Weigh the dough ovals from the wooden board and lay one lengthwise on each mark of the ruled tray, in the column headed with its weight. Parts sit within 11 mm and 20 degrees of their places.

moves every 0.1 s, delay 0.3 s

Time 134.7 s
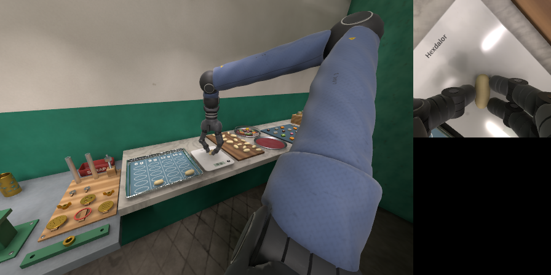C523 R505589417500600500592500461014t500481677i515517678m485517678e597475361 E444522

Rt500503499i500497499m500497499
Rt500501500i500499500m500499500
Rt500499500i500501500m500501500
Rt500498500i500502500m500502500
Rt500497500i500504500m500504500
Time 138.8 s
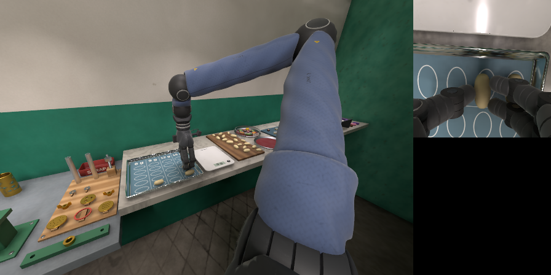C523 R474594390500600500545500411015t500480676i515518678m485518677e578474373 E444522

R501499499t500502499i500499499m500499500
Rt500501500i500499500
Rt500499500i500501500m500501500
Rt500498500i500502500m500502500
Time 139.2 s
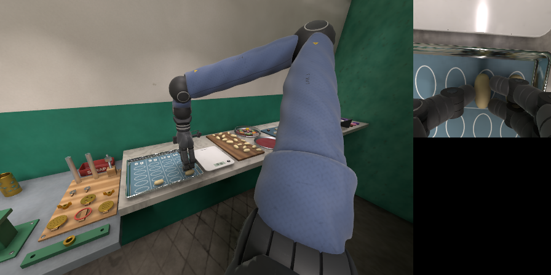C523 R474594391500600500545500411015t500480676i515518678m485518677e578474373 E444522

Rt500498500i500502500
Rm500502500
Rt500498500i500502500m500501500
hold
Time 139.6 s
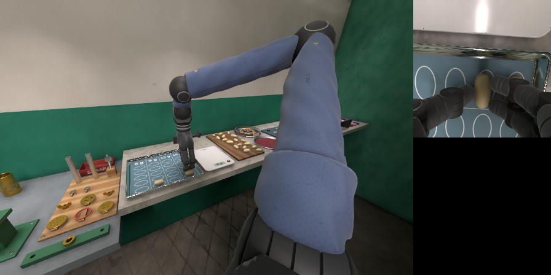C523 R474594390500600500545500411018t500479676i515519678m485520677e578474373 E444522

Rm500501500
hold
hold
R500489499t500498500i500502500m500502500
R502479502500501500500
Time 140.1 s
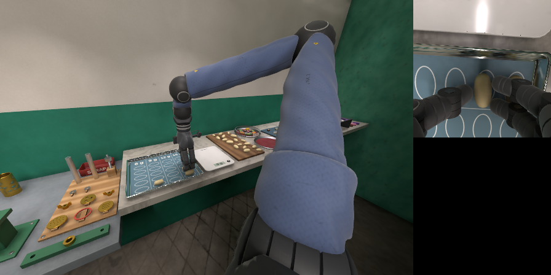C523 R474594390500600500545500411022t500477676i515521678m485521677e578474373 E444522

R513475512500504500500
R524477524500508500500
R532482533500509500500
R534487536500509500500e516493482
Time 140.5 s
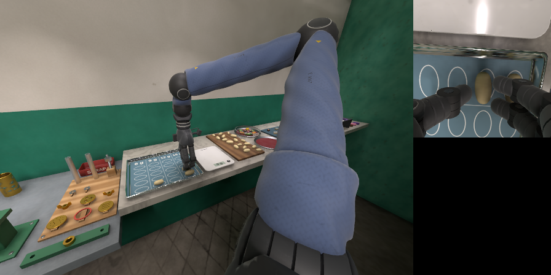C523 R475588392500600500544500410025t500475676i515523678m485523678e581473370 E444522

R535492537501509499500e509485478
R535492536501509499500e509491484
R536495537501509499500
R537497538501509499500
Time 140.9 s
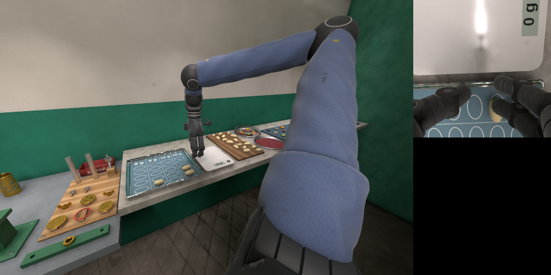C523 R488582406499600499532499405026t500475676i515523678m485523678e589470362 E444522

R536498538501509499500
R535497537501509499500
R536498537501509499500
R536500537501510499500
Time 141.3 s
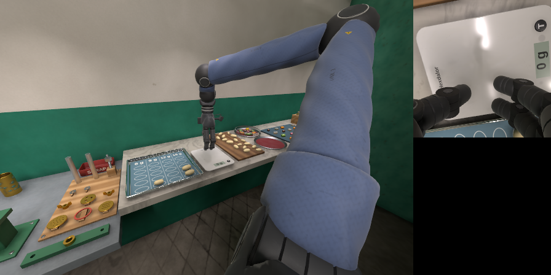C523 R503580422499600499519499402026t500475677i515523678m485523678e593471360 E444522

R536501538502510499500
R535502538502509499500e498503505
R535503537501509499500e488492502
R534504535501509499500e486493504
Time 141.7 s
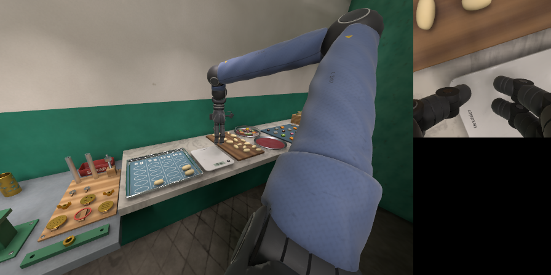C523 R519581438499600499505499400026t500475677i515523678m485523678e595474360 E444522

R527506528501507499500
R520508520501505500500
R511506510
hold
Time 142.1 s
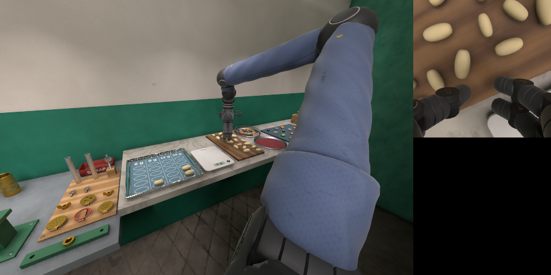C523 R533583454500600499492499400026t500475677i515523678m485523678e592472362 E444522

hold
hold
R500506500501500499500
R500514501
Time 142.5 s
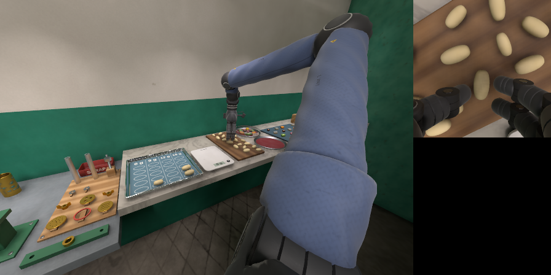C523 R537585458500600499489499401026t500475677i515523678m485523678e592473362 E444522

R500515500
R501509499
R500503498
hold
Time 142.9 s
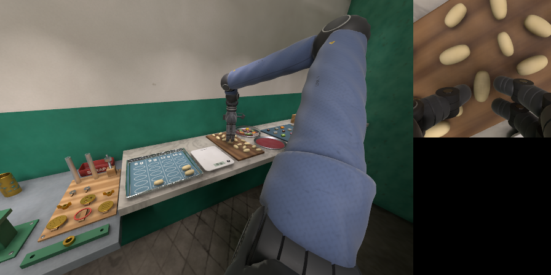C523 R537589459501600500489500401026t500475677i515523678m485523678e592475364 E444522

hold
hold
Rt500504500i500497500m500497500
Rt500505500i500496500m500496500
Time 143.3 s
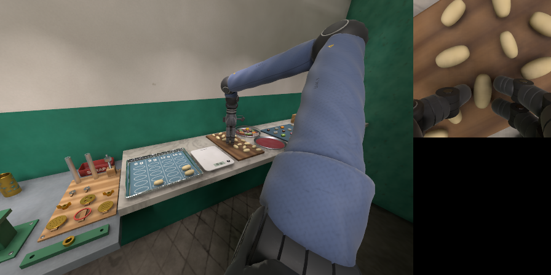C523 R537591458501600500489500401026t500475677i515523678m485523678e593476365 E444522

hold
Rt500505500i500496500m500496500
Rt500505500i500496500m500496500
Rt500499500i500501500
Rt500502499i500499500m500499500
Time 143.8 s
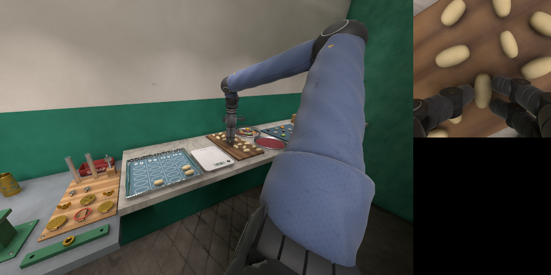C523 R537591458501600500489500401016t500480677i515519678m485519678e593476365 E444522

Rt500504498i500498499m500499499
R500497498i500497499
R500488497m500498499
R497479494501498500500
R487476481501496500500
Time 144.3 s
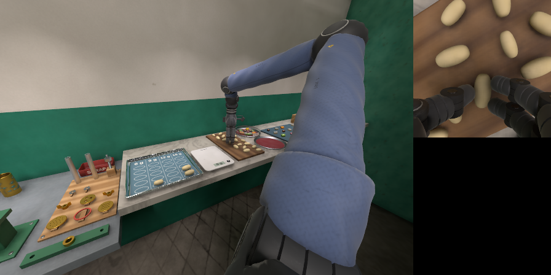C523 R537591458501600500489500401016t500481676i515519678m485519678e593476364 E444522

R476478467500494500500
R470483459500492500500
R468489457499492500500
R467494456499492501500
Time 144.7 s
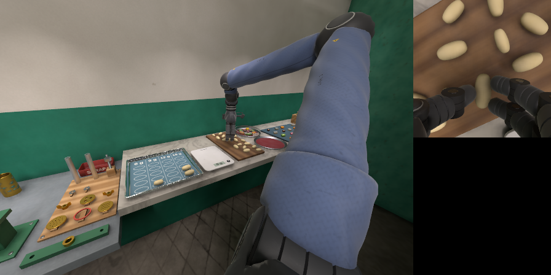C523 R533584453501600501493501400015t500481676i515519678m485519678e593471359 E444522

R467497456499492501500
R467500456499492501500
R468504457499492501500e499500501
R473512463499493501500
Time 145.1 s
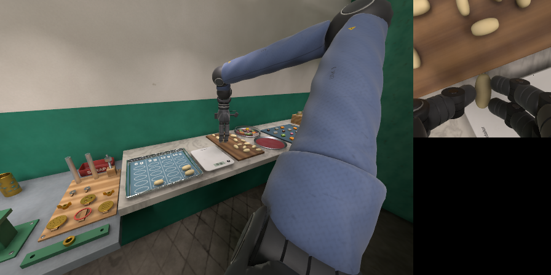C523 R519580435501600501505501400015t500481676i515519678m485519678e595468355 E444522

R480519472499494501500
R489520485
R496516495
R500508499
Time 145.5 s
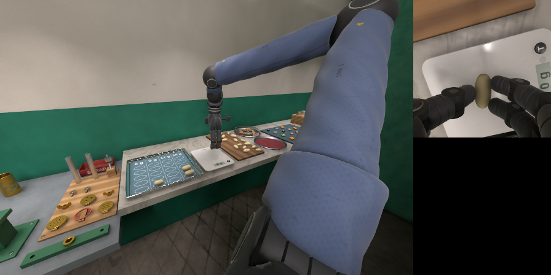C523 R507584419500600501516501401015t500481676i515519678m485519678e594469356 E444522

R500501498
hold
hold
Rt500502500
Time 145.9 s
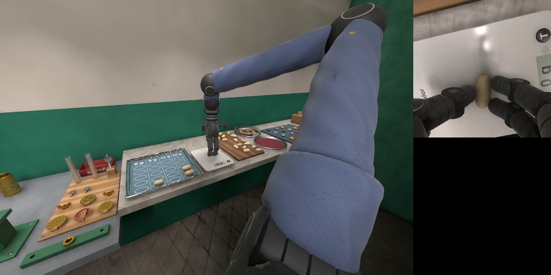C523 R505590417500600500518500402015t500481676i515519678m485519678e595471358 E444522

Rt500501500i500499500m500499500
Rt500499500i500501500m500501500
Rt500498500i500503500m500503500
Rt500496500i500504500m500504500
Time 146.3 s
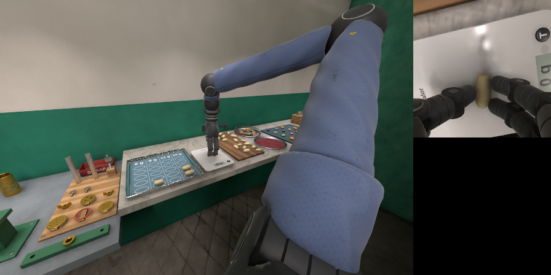C523 R505590417499600500518500402015t500481677i515519678m485519678e595471358 E444522

hold
Rt500497500
Rt500498500
hold
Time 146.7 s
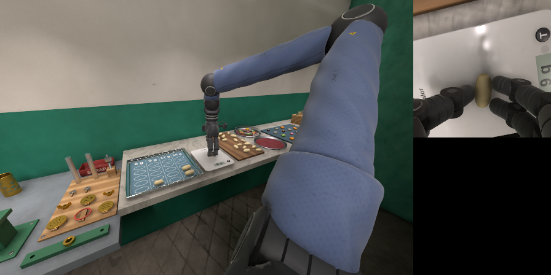C523 R505590417499600500518500402022t500478677i515523678m485522678e595471358 E444522

hold
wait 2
R500499499500500499500t500505500i500495500m500496500
R500500499
R500500499t500505500i500495500m500496500
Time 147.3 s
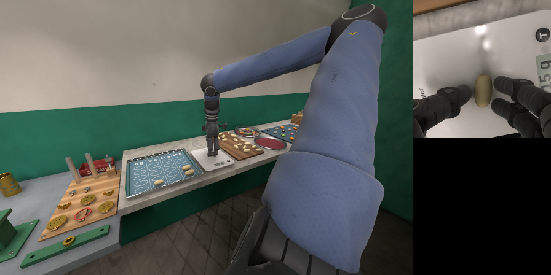C523 R505590417500600500518500402025t500476677i515523678m485523678e595471358 E444522

Rt500505500i500495500m500495500
Rt500502499i500499499m500499499
Rt500503498i500498499m500498499
Rt500503498
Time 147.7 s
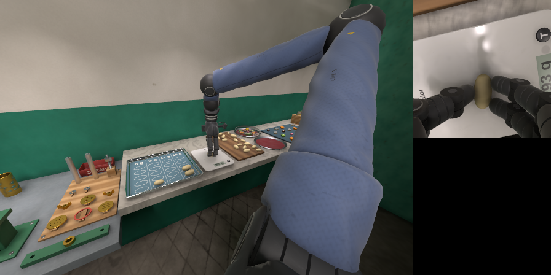C523 R505590417500600500518500402017t500480677i515519678m485519678e594471359 E444522

R500497499t500505498i500496499m500497499
R499488498500499500500t500504499
R495480496500498500500
R480478489500495500500
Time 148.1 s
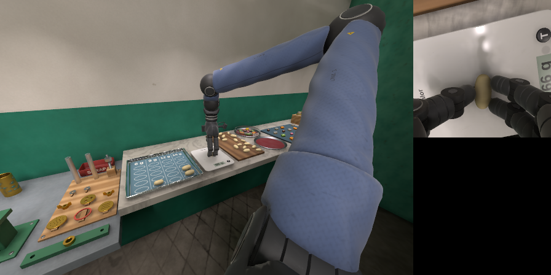C523 R505590417500600500518500402016t500481676i515519678m485519678e594471359 E444522

R464482481500492500500
R455491477500490500500
R453498476500490500500
R453504476500490500500e472503521
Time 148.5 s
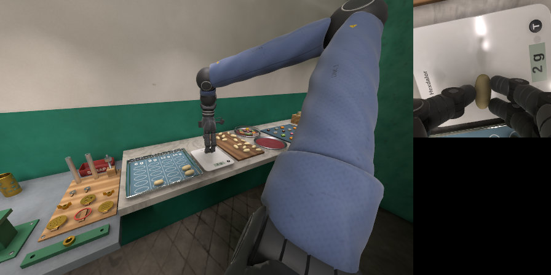C523 R496583413500600500525500403015t500481676i515518678m485519678e588466358 E444522

R454508477500490501500e475513528
R463516481499491501500e479514527
R473522486499493501500
R486521492500496501500
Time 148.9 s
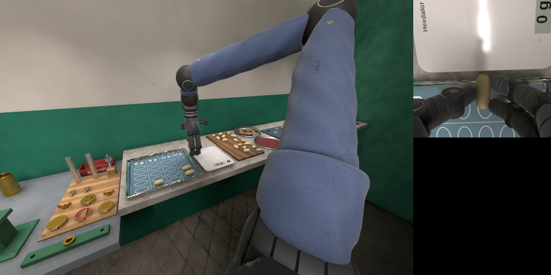C523 R476584404501600501539500408015t500481676i515518678m485519678e576465365 E444522

R496516496
R500508498
hold
R500498499500500501500
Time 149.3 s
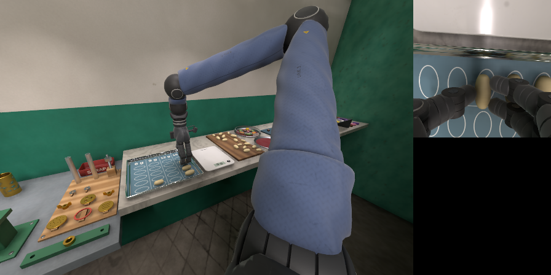C523 R469593400501600501545500411015t500481676i515518678m485519678e569468371 E444522

hold
Rt500503500
Rt500501500i500499500m500499500
Rt500499500i500501500m500501500
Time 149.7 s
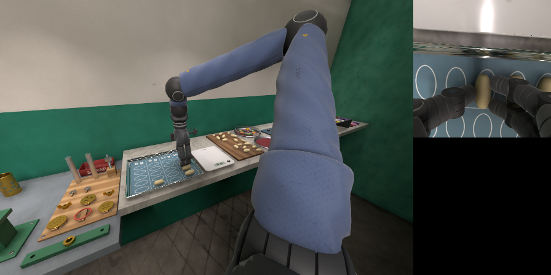C523 R469594400500600500545500411015t500481676i515518678m485519678e570469372 E444522

Rt500498499i500502500m500503500
Ri500502500
hold
Rt500498500i500501500m500500501
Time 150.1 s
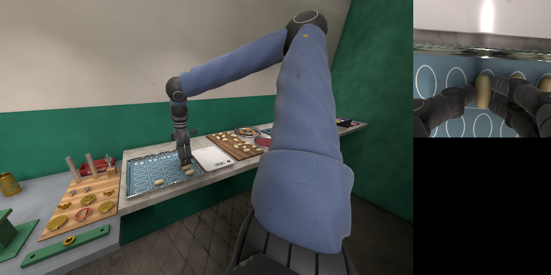C523 R469594400500600500545500411018t500480676i515520678m485520678e570469372 E444522

Ri500501500
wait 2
R501489499
R503479502
R512475512
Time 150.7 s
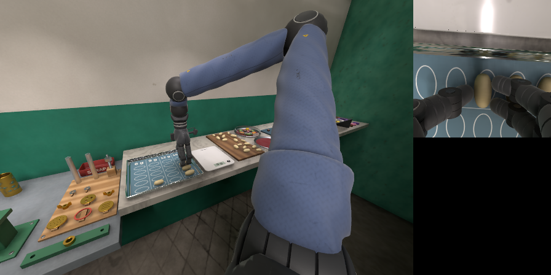C523 R469594400500600500545500411021t500478676i515521678m485521679e570469372 E444522

R523477525
R531482534500501500500
R533488537
R534491538500501499500
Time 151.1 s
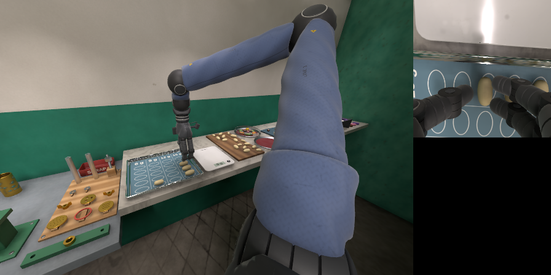C523 R474585406500600500545500411021t500478676i515521678m485521679e575467368 E444522

R534493537
R534495537501501499500
R535496538
R535497539501501499500
